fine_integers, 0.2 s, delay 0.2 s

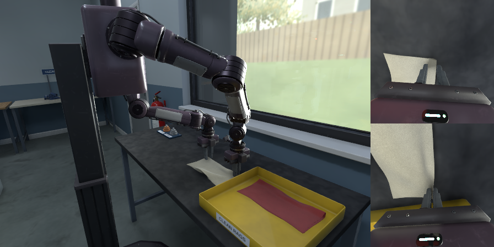R 492 -156 24, -1 0 -100, 100 9 -1, 4. L 472 65 24, 0 0 -100, 100 9 0, 22. Base. Camera -42 -837 526, 38 88 -28, 91 -41 -5
49249,-15586,2383,-21170,-23093,29,398,47233,6473,2372,21220,23159,-62,2244,0,0,0

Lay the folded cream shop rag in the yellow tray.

49617,-15639,2474,-21190,-23099,24,2903,47615,6494,2569,21214,23145,-43,2910,11,0,2
